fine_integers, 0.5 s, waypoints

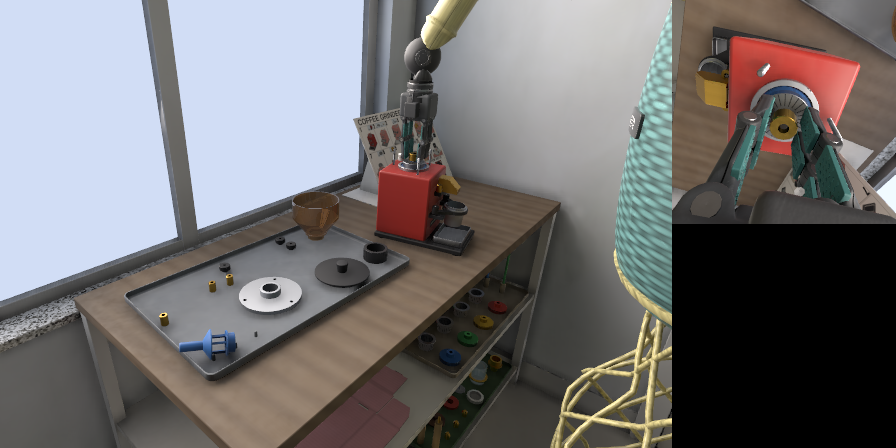R 586 -491 1015, -1 0 -100, 99 -17 -1, 31. Base. Camera 301 628 1327, 38 -83 -42, -91 -42 1
58642,-49099,101482,-23981,-20235,83,3090,0,0,0

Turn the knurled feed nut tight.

58676,-49113,101428,-9411,-29889,39,3092,0,7,1
